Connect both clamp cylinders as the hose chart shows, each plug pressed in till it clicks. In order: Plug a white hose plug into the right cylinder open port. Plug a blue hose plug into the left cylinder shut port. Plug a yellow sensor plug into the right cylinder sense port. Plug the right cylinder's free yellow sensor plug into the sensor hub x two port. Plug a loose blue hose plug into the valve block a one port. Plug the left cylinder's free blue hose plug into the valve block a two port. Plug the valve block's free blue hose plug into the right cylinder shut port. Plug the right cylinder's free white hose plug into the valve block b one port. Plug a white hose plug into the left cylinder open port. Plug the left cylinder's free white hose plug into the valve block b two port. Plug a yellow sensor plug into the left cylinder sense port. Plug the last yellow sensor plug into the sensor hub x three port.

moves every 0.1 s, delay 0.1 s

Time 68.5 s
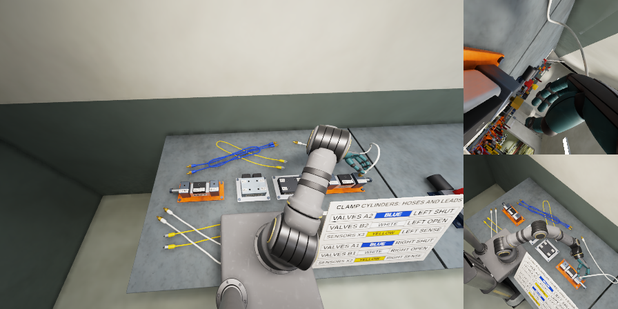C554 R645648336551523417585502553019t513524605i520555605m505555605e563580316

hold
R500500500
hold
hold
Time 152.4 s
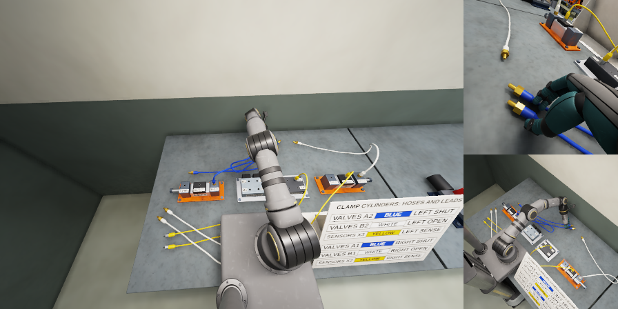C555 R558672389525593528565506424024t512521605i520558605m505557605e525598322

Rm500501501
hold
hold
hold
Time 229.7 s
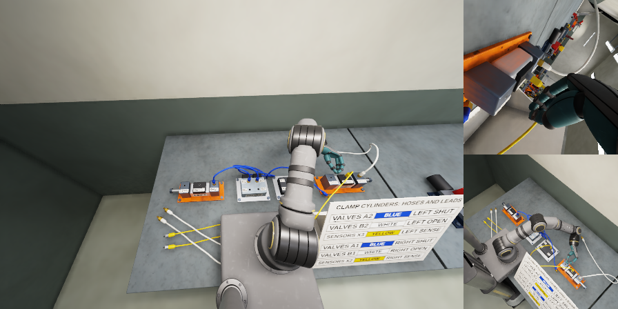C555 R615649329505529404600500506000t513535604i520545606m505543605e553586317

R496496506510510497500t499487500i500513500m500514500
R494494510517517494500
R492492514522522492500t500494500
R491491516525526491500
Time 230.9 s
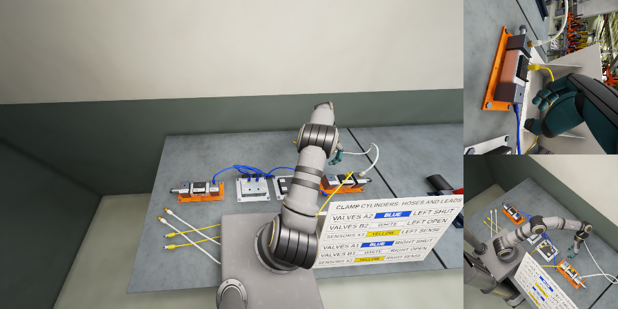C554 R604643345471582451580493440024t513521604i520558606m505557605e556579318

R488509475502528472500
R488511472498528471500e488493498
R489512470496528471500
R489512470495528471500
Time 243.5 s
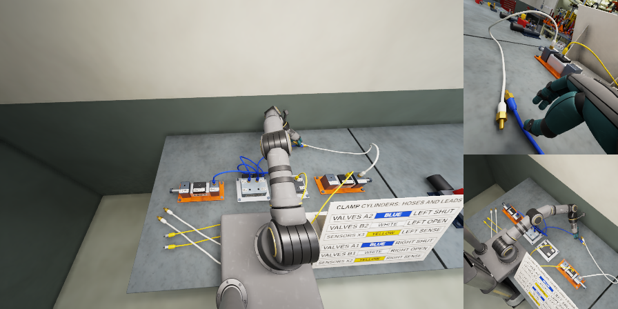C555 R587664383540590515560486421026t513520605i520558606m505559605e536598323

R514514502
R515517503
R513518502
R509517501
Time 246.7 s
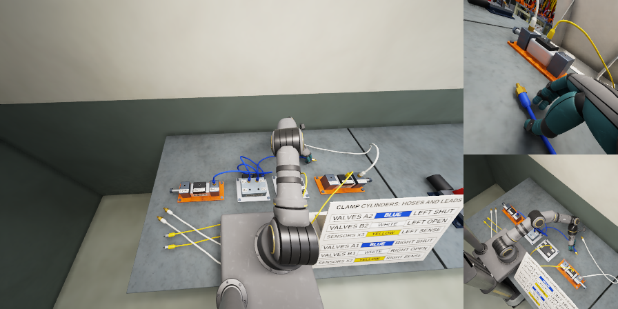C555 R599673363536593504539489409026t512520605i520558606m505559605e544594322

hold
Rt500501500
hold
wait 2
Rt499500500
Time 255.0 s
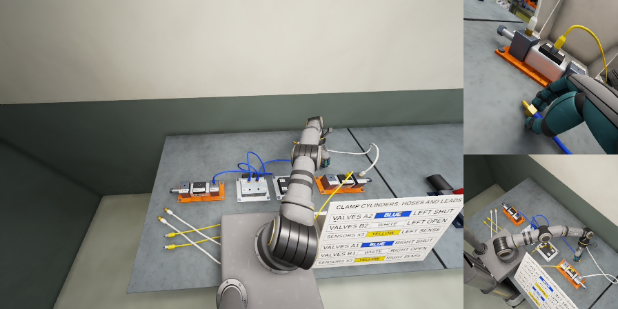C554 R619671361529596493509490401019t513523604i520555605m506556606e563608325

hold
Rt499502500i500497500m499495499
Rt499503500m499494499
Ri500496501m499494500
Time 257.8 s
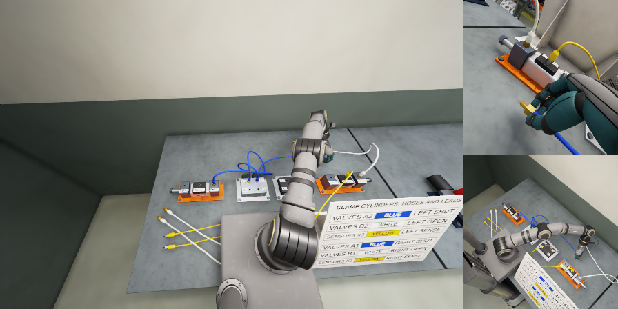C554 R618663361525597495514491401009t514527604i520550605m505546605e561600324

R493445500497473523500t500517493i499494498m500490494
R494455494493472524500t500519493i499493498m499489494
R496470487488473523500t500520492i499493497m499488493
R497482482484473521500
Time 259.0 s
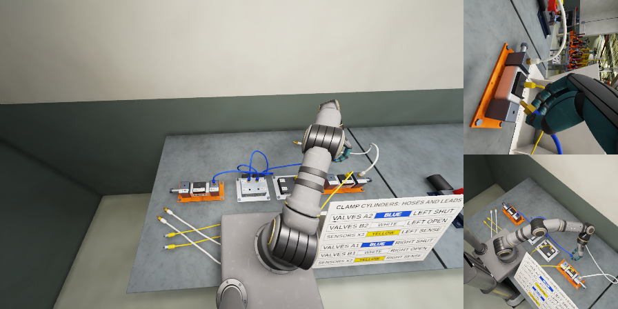C554 R613640346476581447588495452009t514527604i519551605m505547605e560580317

R501499482469483514500
R502500483467484512500
R502502484466486511500
R502508485467487510500t498513495m500491495
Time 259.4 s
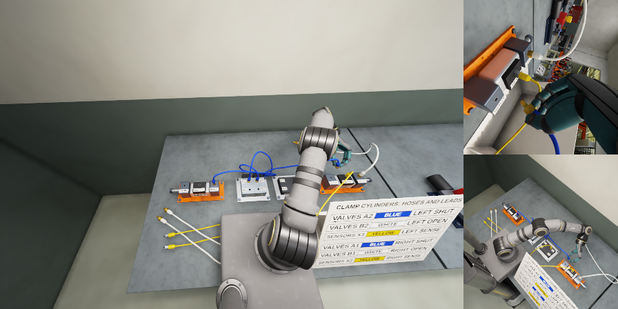C554 R613639338479550416597498475009t515527604i520551605m504546605e559583320

R501519489476491507500
R501526494
R501522497t497514494i499495498
R500513499498499500500t497517494i499494498m500490495
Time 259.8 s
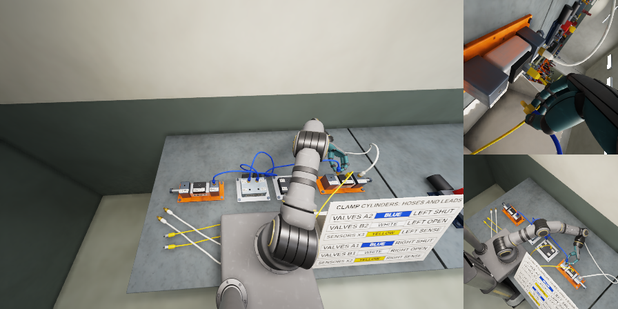C555 R615645329485526405599500484009t515527604i520551605m505546605e560593318

Rt497519493i499493498m499489494
Rt497520492
Rt497516494i500495498m499490494
Rt497514495
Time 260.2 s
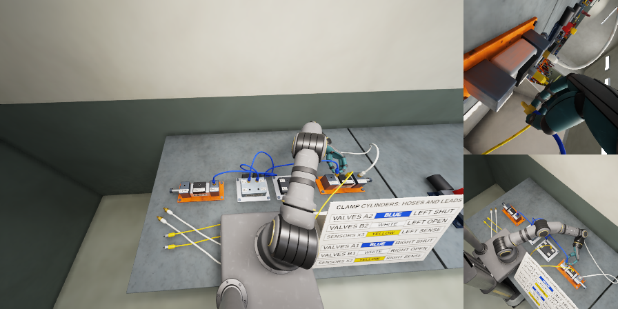C554 R613646334486525404599500485008t514528604i519551605m502546605e559593324

Rt497513496i500496499m502491495
Rt497514495
Rt497513495i499497499
R499502502m499491495
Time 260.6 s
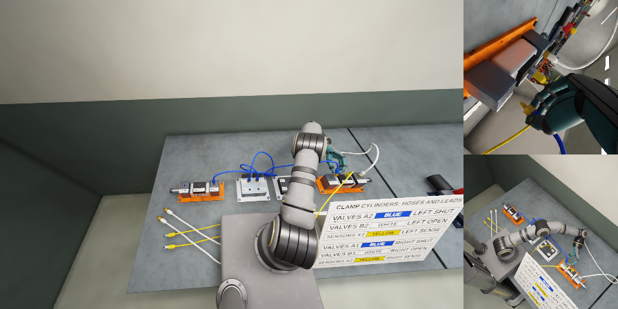C554 R613646334486525404599500485009t514527604i520550605m506546605e559593324

R497507505t497515495
R495511507t497514495
R495511506
R496509505t497515495
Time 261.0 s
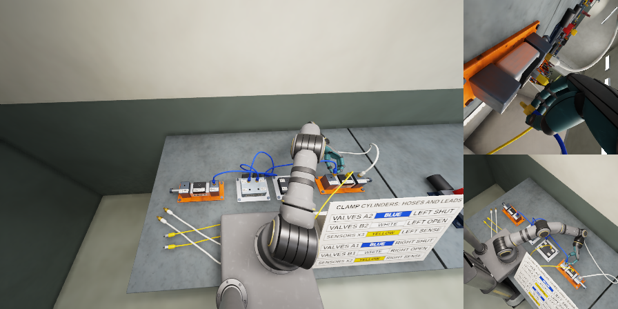C554 R612649335486525404599500485009t514527604i520550604m506546605e558595324

R498508502t497514495
R499506500
R500506498
R501505497
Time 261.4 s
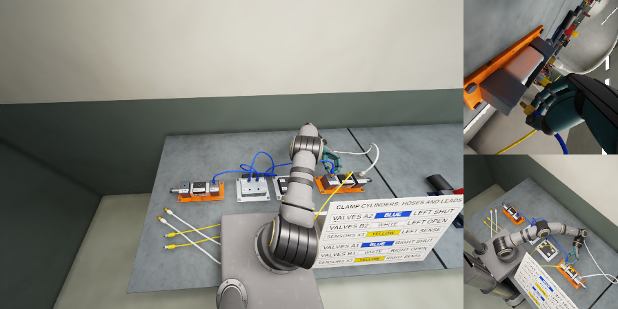C554 R612651336486525404599500485009t514527604i520550604m506546605e558598325

R503505497
R504504497
R504504497
R504505497t499516494m499490494
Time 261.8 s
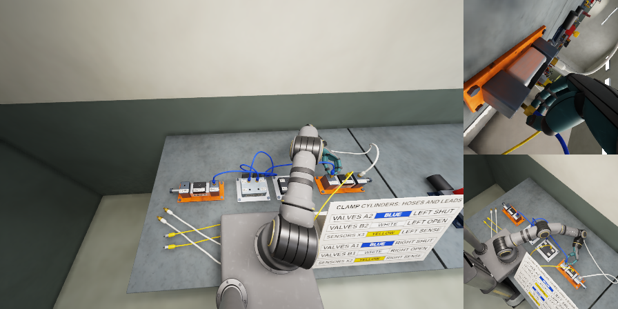C555 R614655330485525404599500485009t512526604i520549604m506546605e560601320

Rt500519493i500497500m499489494
R503504498t502521492i500497499m498488493
hold
R501503498
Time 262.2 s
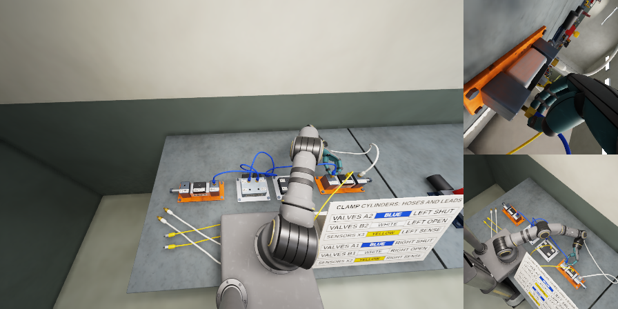C555 R615655330486525404599499485008t510526604i520548604m506546605e561601320

R501502498t505521492m502487493
hold
hold
R502502497
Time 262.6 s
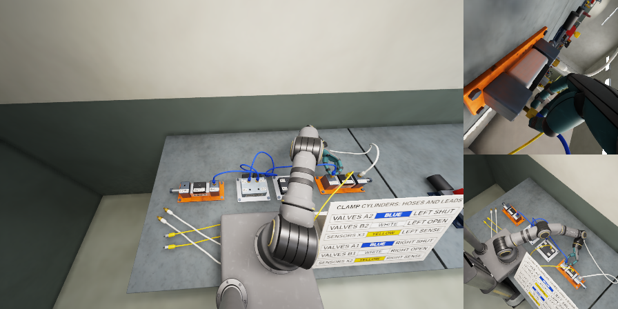C555 R614656330485525404599500485008t508526604i520548603m500546605e561601320

R503502496t507521492i499498500
R503503495
R503504495
R503505495
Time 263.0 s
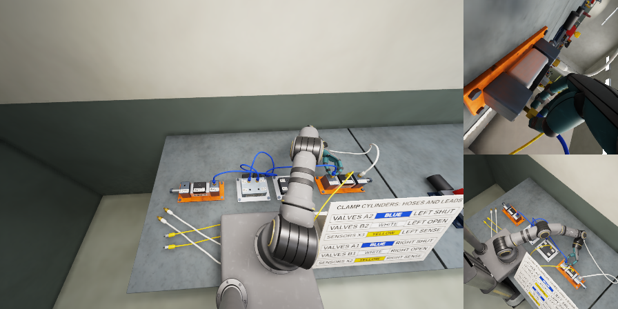C555 R615656330485525404599500485008t508526604i519548604m501546605e561601320

R503505496
R503505496t509522492
hold
R502503497
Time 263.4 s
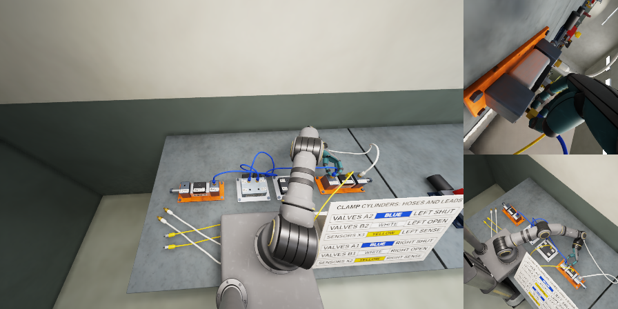C555 R615657329485525404599500485008t508526604i519548604m500546605e561601320

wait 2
Rt507516495m504490494
R501502498t502505499i500499500m501497499
R501502499t500499500i500501500m499500500
Rt500499500i500502500m497501500
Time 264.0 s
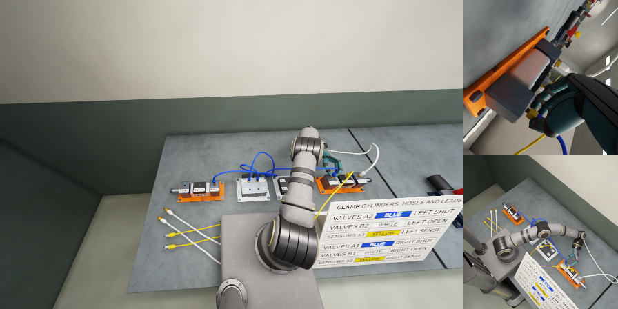C555 R615657329485525404599500485009t507525604i519547604m503547605e561601320

R500500500t501499500i500503500m499502500
Rt502498500i500503500m499502499
R500498500t504495500i500508501m499510500
R500497500t505494500i501507501m502510500
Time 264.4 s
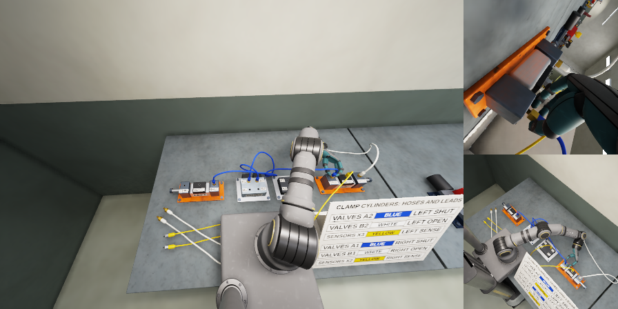C555 R615657329485525404599500485014t507523604i519550604m500549605e561602320

R500494500499500501500t504497500i501506501m504508500
R500491500497500501500t503500501i501503501
R500487499495500501500m503501500
R499484499494500501500i500501500m502501500
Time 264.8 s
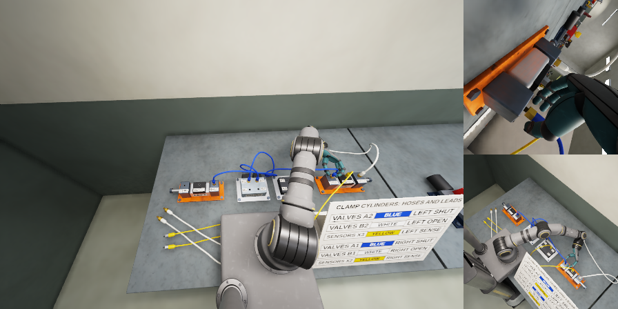C554 R613654334486524404599500485027t511518604i520557605m502558605e559599325

R499485498493500501500i500501500
R499489498493500501500
R499493499
hold
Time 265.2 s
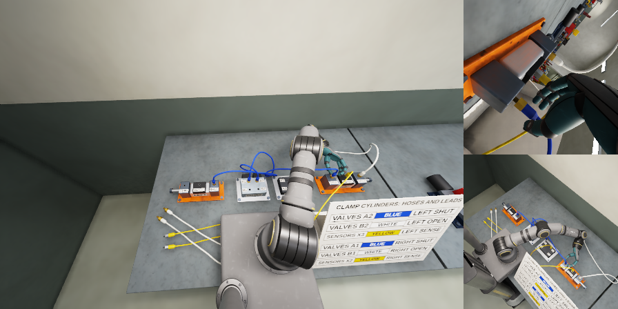C554 R613649333485517402599500485027t512519605i520559605m505559605e559598325

hold
hold
hold
R501500499t500506500i500495500m500495500
hold
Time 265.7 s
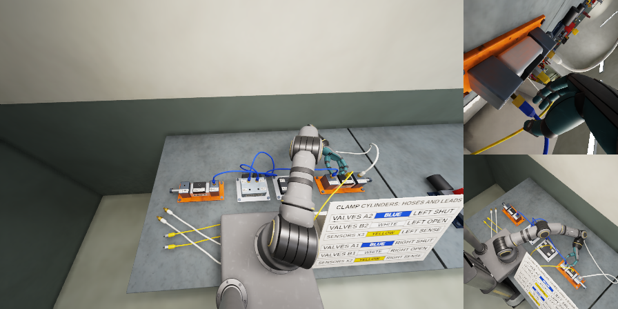C554 R613648333486514402599500485027t512519605i520559605m505559605e559598325

R502499499t500506500i500494500
Rt500505500i500494500m500495500
R502499499t500503500i500494500m500495500
Rt500500499i500494500m500495500
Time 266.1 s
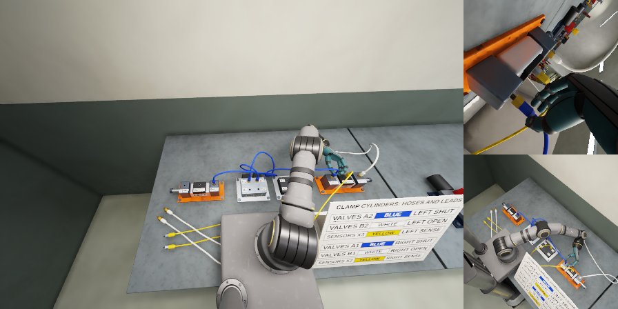C555 R615650328485514402599500485016t512525605i520553606m505554605e560600320

Ri500494500m500495500
Ri500494500m500495500
Ri500494500m500495500
R500501500i499498499m500495500
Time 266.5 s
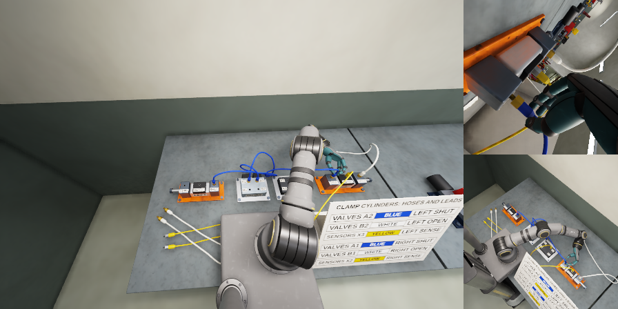C555 R615650328485514402599500485010t512523604i521546606m505547605e560600320

Rt501507499i498495498m500498499
Rt503523493i497489495m500492495
R500500500t505536483i496483491m499487490
Rt506540479i493479489m498485490
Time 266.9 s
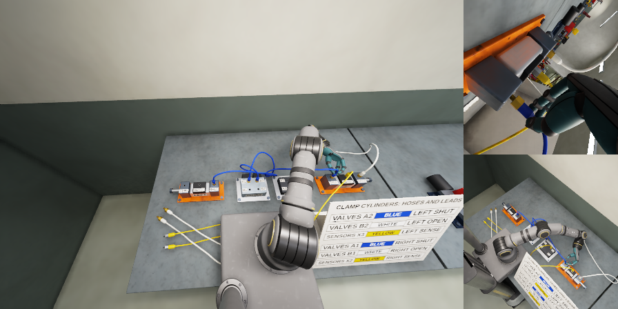C554 R614648333486514402599500485004t512525604i520543606m505541603e559598325

hold
hold
R501502500t506538479i492477488m498485491
R501503500i491477488
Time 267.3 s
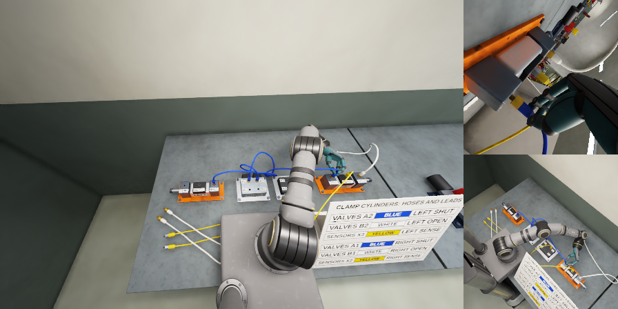C554 R614648333486514402599500485003t512527604i521544606m505541603e559598325

R501504500t506539479m498484491
R501505500
R501507500
R500507500t507540478i490477488m498484490
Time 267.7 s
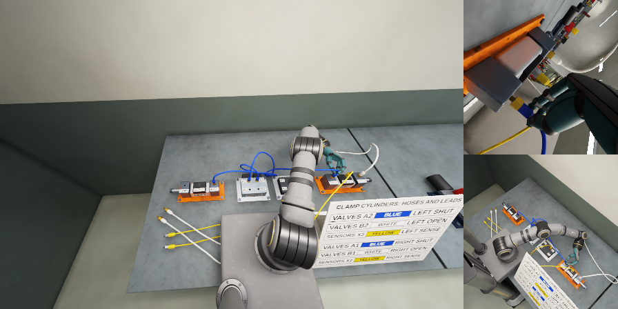C555 R616650328485514402599500485003t511526604i521543606m505540604e561601321

R500508500
hold
hold
Rt507542477m498484489
hold
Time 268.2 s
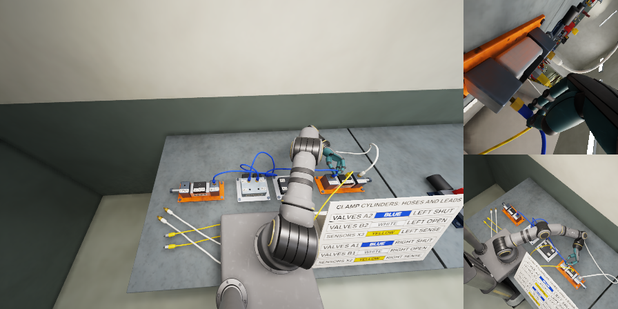C555 R616651328485514402599500485002t511525605i521542605m505538604e561602321

hold
R500508500
R501509500
R501510500
R500510500
R500510500
R500510500
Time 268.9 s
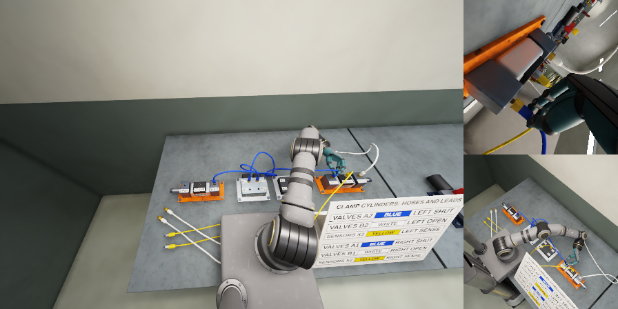C555 R617651328485514402599500485002t511525605i521541605m505538604e561603321

hold
hold
hold
hold
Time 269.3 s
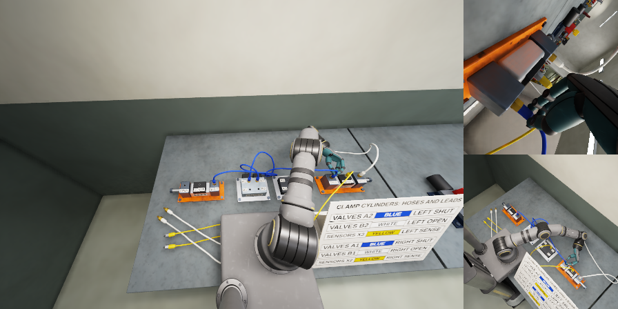C555 R616652329485514402599500485002t511525605i521541605m505538604e562603321

hold
hold
R500507499
hold
R500508499
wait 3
R499506499
R498504499
R498501499
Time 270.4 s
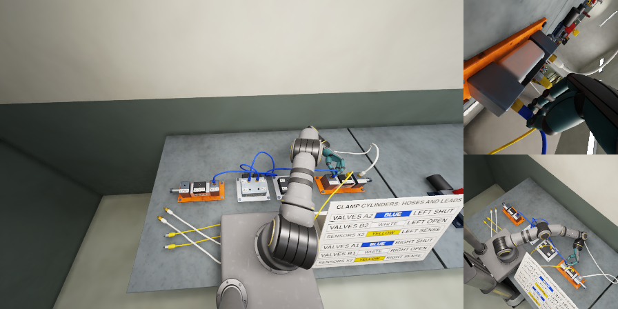C555 R617652329485514402599500485002t511525605i521541605m505538604e562604321

R498500499
R498499499
R498499499
hold
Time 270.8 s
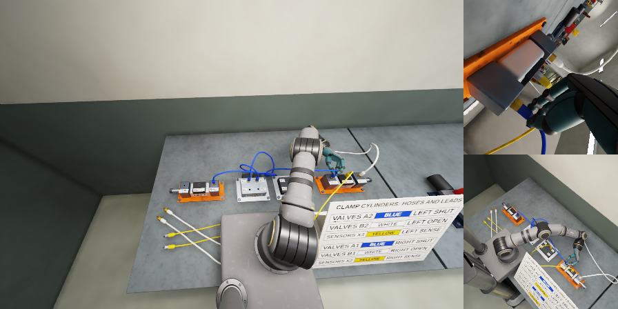C554 R615649333486514402599500485002t511525605i522541605m505538604e559600325

hold
R500500499t507542478i490480489
R501500500t505533486i495489495m499492494
Rt503513496i498501498m500508499
R501501500t501497500i499513500m500518501
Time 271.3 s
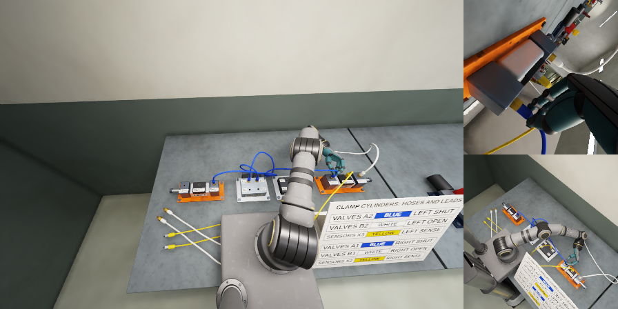C554 R615649333486514402599500485002t511525605i522542606m505539604e559600325

Rt501494500i498515500m500519501
R502501501t502493499i499515499
R501499503t502494500i499507500m500505501
R501498506t502497499i499502500
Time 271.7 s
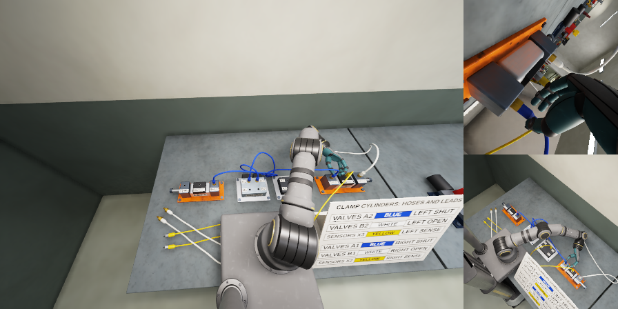C555 R616652328485514402599500485020t511522605i521554606m505556605e561603320

R501497509t501500500
R502496512t500502500
R502494512
R502492511
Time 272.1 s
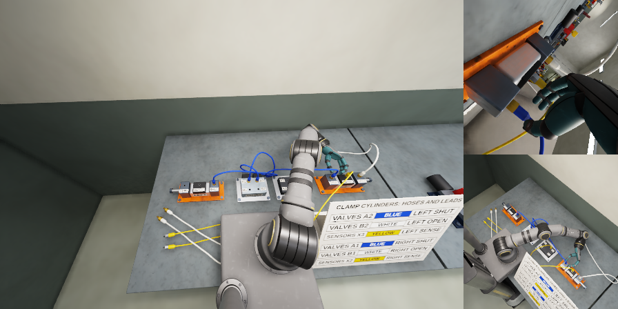C554 R615649336485514402599500485026t513519604i520559605m505558606e560603325

R501492508
R500493505
hold
hold
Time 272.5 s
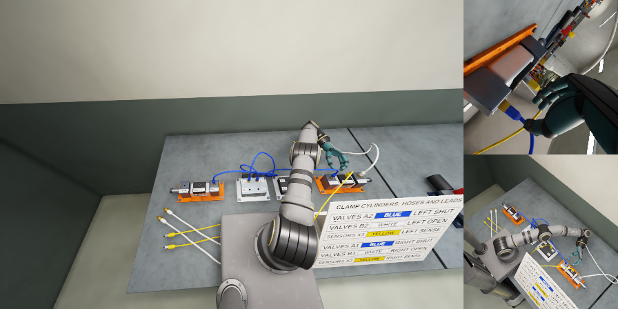C554 R616646339485515402599500485025t513521604i520559605m505558606e561606325

hold
hold
R501493500504501504500i500499500m500499500
R501486500510502509500
R501480501516503516500
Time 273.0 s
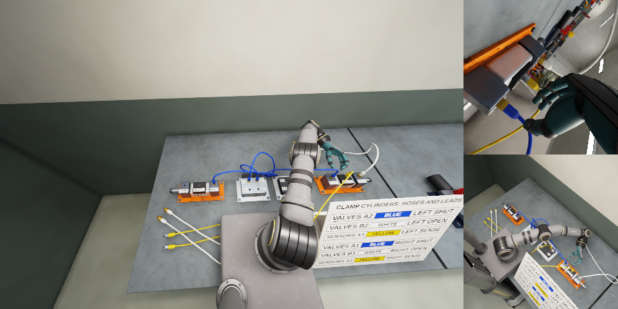C554 R616646339485515402599501485025t513521604i520558605m505558606e561606325

R500477502521503522500
R499478503523501526500
R497480504524499528500
R494483506524496528500
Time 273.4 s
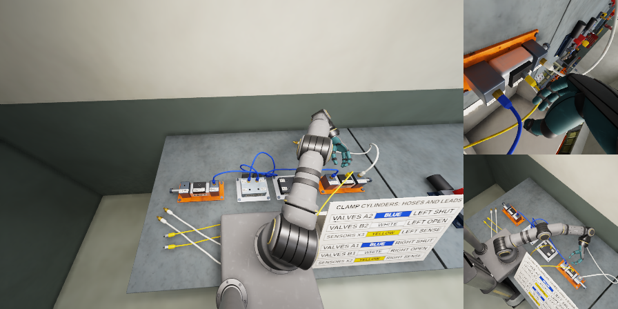C554 R616640340477530407596525485024t513521604i520558605m505557606e563593322

R492485509525495527500
R491487511525493526500e511467474
R490488513526491525500
R489488516527489524500
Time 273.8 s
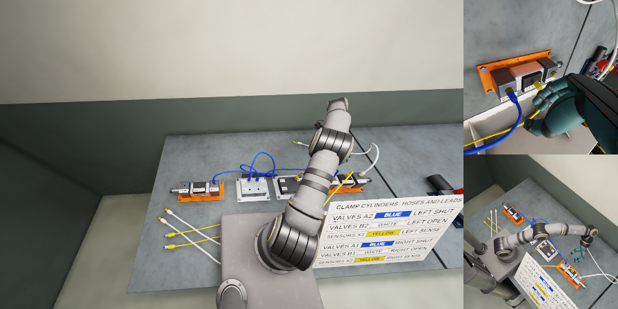C554 R613636342471544415585553498024t513521604i520558605m505557606e566581315

R487488518527487523500
R486488521528486521500
R486488523528485519500
R486488525529485518500
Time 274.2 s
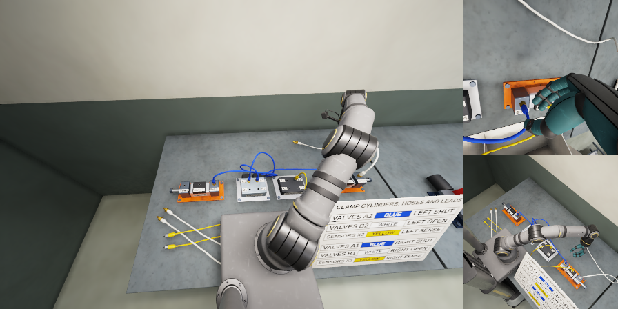C554 R610633348467559427566570527024t513521604i520558605m505557606e569572307

R486488527530484516500
R486488529531484514500
R487488531532484512500
R487489533532485510500
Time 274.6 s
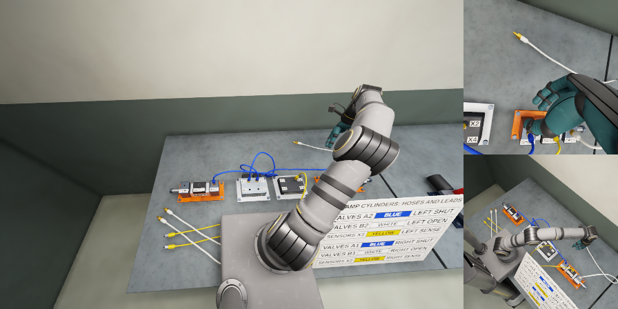C554 R604629357465576445542565563024t513521604i520558605m505557606e570567300

R489490535533486509500
R491492536534487507500
R493496538536488505500
R497503540537491503500
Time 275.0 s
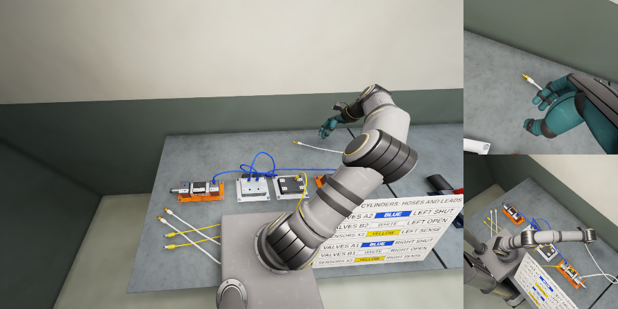C554 R601626368464587465525545586024t513521604i520558605m505557606e573564294

R501512542537495502500
R505530541534501501500
R509548537529505500500
R508564528521509501500
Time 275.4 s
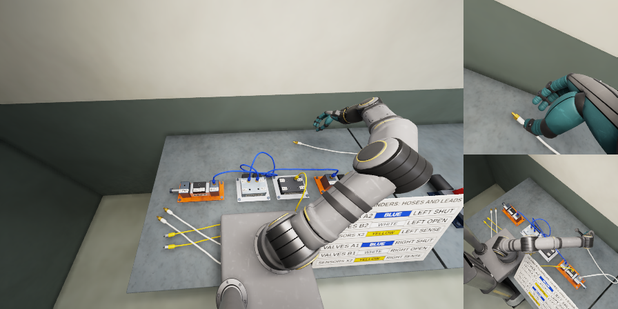C554 R600629384462593502514503599024t513521604i520558605m505557606e578567291

R505572518513511502500
R501567509506510503500
R497557503502508503500
R497537501
